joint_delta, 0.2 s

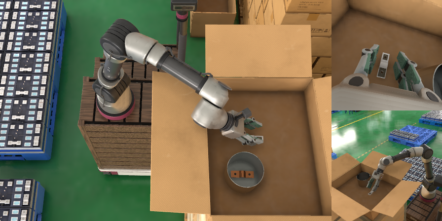R joints -58 7 90 34 44 133, 558 473 1255, 1 75 -66, 100 -2 -1, 50. Camera 1107 166 2652, -41 -1 -91, -2 100 0

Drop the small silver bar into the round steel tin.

R497508510509483488500
